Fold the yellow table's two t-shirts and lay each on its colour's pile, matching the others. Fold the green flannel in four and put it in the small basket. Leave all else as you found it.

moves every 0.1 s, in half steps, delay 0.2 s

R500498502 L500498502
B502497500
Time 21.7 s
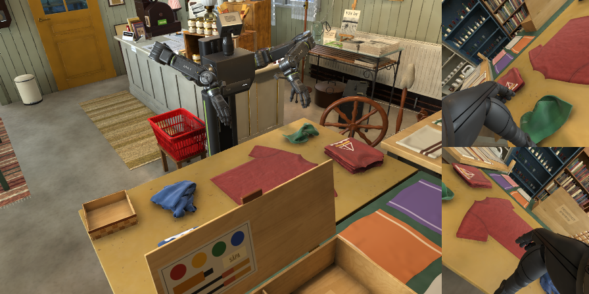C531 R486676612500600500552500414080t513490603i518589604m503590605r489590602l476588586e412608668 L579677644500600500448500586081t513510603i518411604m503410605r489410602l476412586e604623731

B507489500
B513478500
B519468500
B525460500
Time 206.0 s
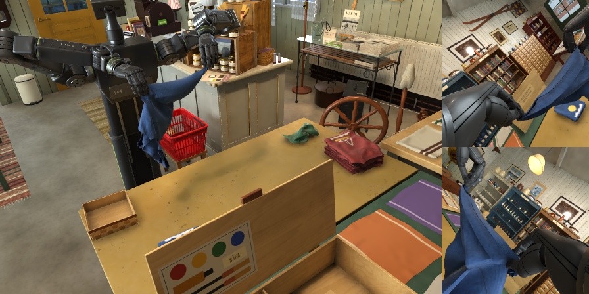C531 R425600516543585471570448451000t514533604i519544606m503540606r490538602l477540592e317558527 L476590545504592461491539592000t510459602i518461604m503457606r489462602l477460592e497574653

R510544500489474482500 L491484484
R512546502491474482500 L491482484502502500500
R516548503493474482500 L491482484
R522548505495474482500 L491482482500500500500
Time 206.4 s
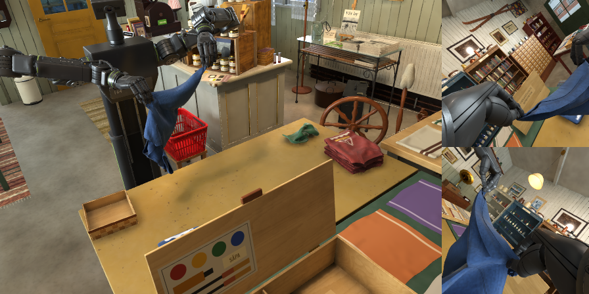C531 R428607516556578472570438465000t514533604i519544606m503540606r490538602l477540592e315570521 L475588542504592461491539592000t510459602i518461604m503457606r489462602l477460592e496572650

R526548505495476482500 L491482482
R530546509497476482500 L489482484
R532544509497478484500 L490482486
R534542511497480484500e522578487 L490482486
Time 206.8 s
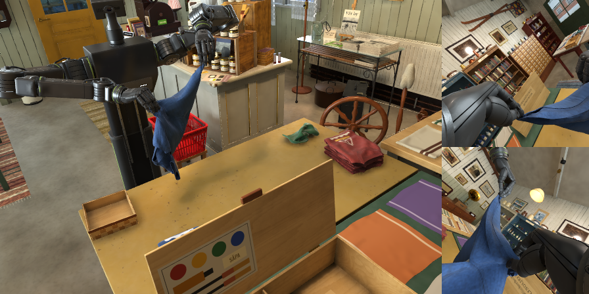C531 R431615517566572478568430477000t514533604i519544606m503540606r490538602l477540592e315585516 L474585539503592462492538592000t510459602i518461604m503457606r489462602l477460592e495569646

R534538511496480486500 L490482488
R534536511496482486500 L490484488
R534536511496484488500 L490484488
R530532511496486488500 L490486490
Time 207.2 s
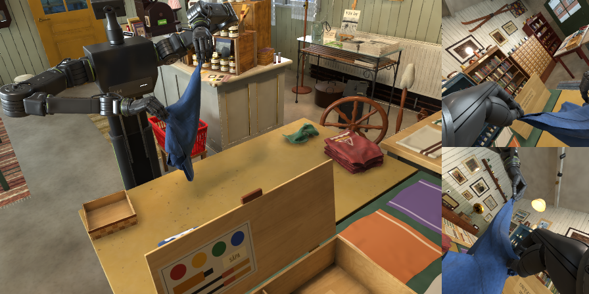C531 R439624518576564487562423488000t514533604i519544606m503540606r490538602l477540592e318599513 L472582536503592461491539592000t510459602i518461604m503457606r489462602l477460592e494567643

R518520507
hold
L498496502
hold
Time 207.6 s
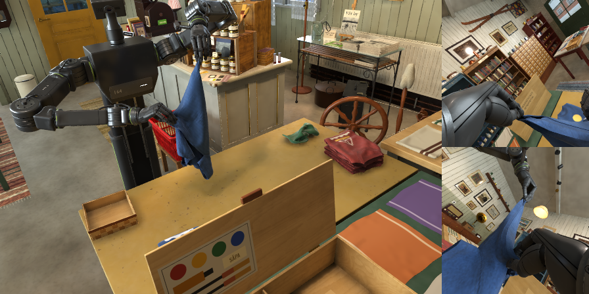C531 R444629520581558493558419495000t514533604i519544606m503540606r490538602l477540592e322612514 L471580533503592461491539592000t510459602i518461604m503457606r489462602l477460592e493565641

L498498502
hold
R498498502
Rt504534481i497479489m501491494r499504501l498503501
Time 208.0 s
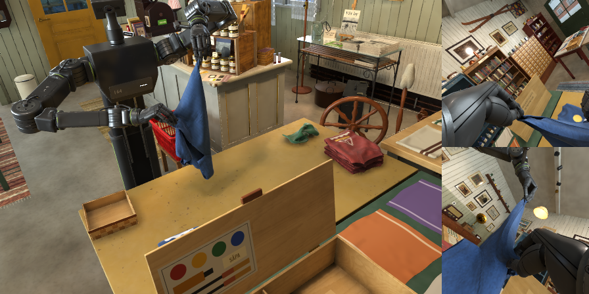C531 R445630520581558493558418495000t514533604i519544606m503540606r490538602l477540592e322613514 L471579533503592461491539592000t510459602i518461604m503457606r489462602l477460592e493565641

R496496502t500508498i499502500m499513501r498518504l495516503
R494494502t498473503i500531502m499533502r498539502l497534500
R490492500t498460501i499535500m500540499r499537500l502538495
R484492499t499460498i499529498r501527497
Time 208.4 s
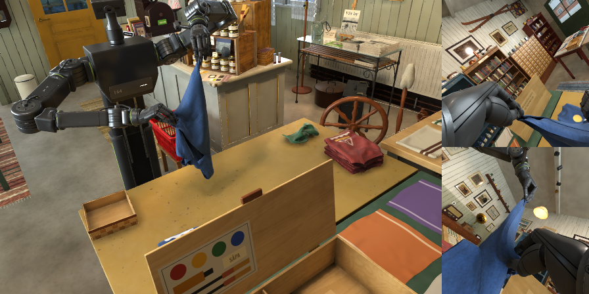C531 R444629520581558493558418495000t514534604i518546607m503543607r489544604l474545594e322613514 L471579533503592461491539592000t510459602i518461604m503457606r489462602l477460592e493565641

R480490497t500480497i499516497m501516497r502513497l503510496
R474486497i500508498l502506497
R470484495t500499500l501504498
R468484497
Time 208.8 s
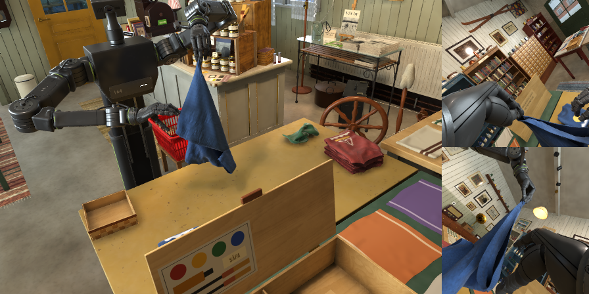C531 R442628519581558493558418495074t512494605i517580607m503583606r489583603l476581589e320612514 L471579533503592461491539592000t510459602i518461604m503457606r489462602l477460592e493565641

R466486495
R466490497
R466494497
R468498499
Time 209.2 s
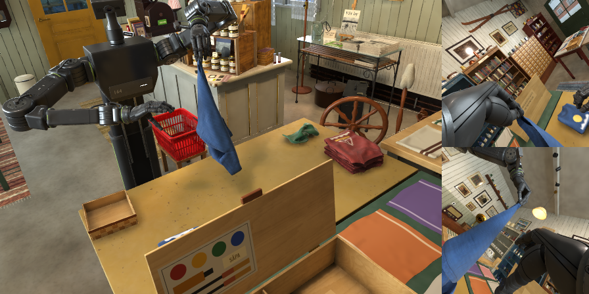C531 R437626518581558493558418495079t512493604i518586605m503585605r489585602l477585588e314611515 L471579533503592461491539592000t510459602i518461604m503457606r489462602l477460592e493565641

R470500501
R470504501
R468504501
R468506501
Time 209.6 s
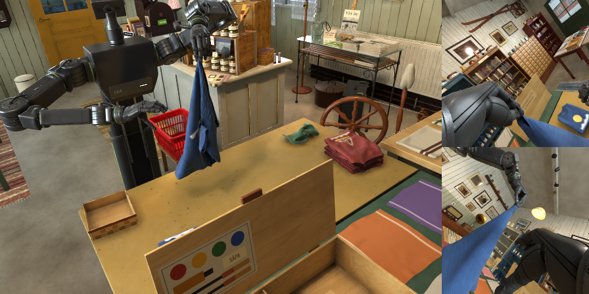C531 R431625518581558493558418495079t512493604i518586605m503585605r489585602l477585587e308611517 L471579533503592461491539592000t510459602i518461604m503457606r489462602l477460592e493565641

R468508503
R470510503
R472510503
R474512505e478510513
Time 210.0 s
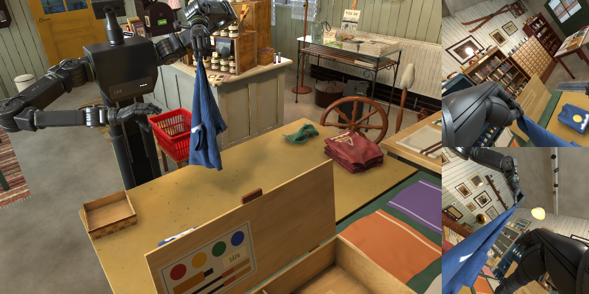C531 R426627518581558493558418495079t512493604i518586605m503585605r489585602l477585587e303614520 L471579533503592461491539592000t510459602i518461604m503457606r489462602l477460592e493565641

R474514505
R474514505
R476516505
R478516507
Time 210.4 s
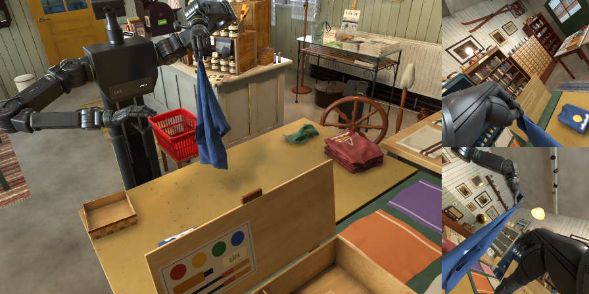C531 R421629518581558493558418495079t512493604i518586605m503585605r489585602l477585587e298616523 L471579533503592461491539592000t510459602i518461604m503457606r489462602l477460592e493565641

R480516507
R482516507
R482516507
R484512505
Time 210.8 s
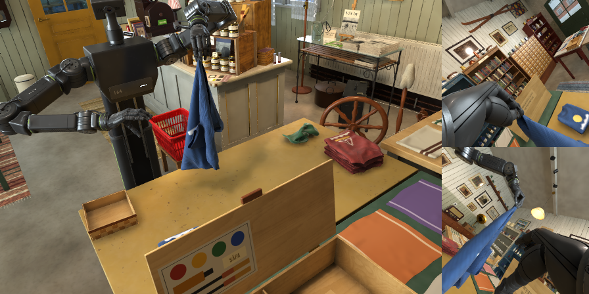C531 R417632519581558493558418495079t512493604i518586605m503585605r489585602l477585587e294619526 L471579533503592461491539592000t510459602i518461604m503457606r489462602l477460592e493565641

hold
hold
R500500502
hold
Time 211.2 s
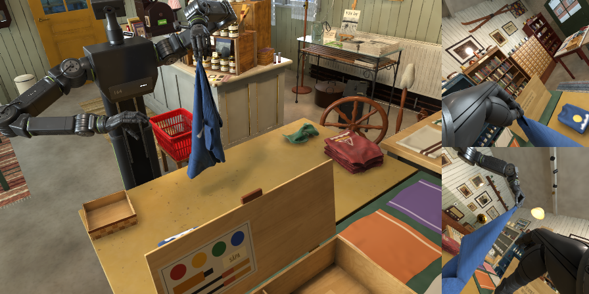C531 R414634519581558493558418495079t512493604i518586605m503585605r489585602l477585587e291623529 L471579533503592461491539592000t510459602i518461604m503457606r489462602l477460592e493565641

hold
hold
hold
hold
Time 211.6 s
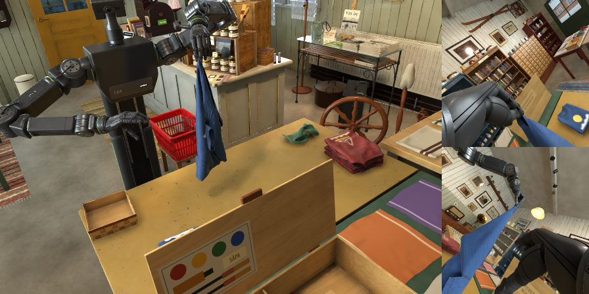C531 R414635519581558493558418495079t512493604i518586605m503585605r489585602l477585587e291623529 L471579533503592461491539592000t510459602i518461604m503457606r489462602l477460592e493565641

hold
hold
hold
hold
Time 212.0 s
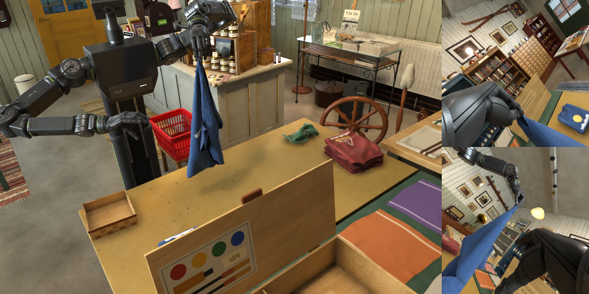C531 R414635519581558493558418495079t512493604i518586605m503585605r489585602l477585587e291623529 L471579533503592461491539592000t510459602i518461604m503457606r489462602l477460592e493565641

hold
hold
hold
hold
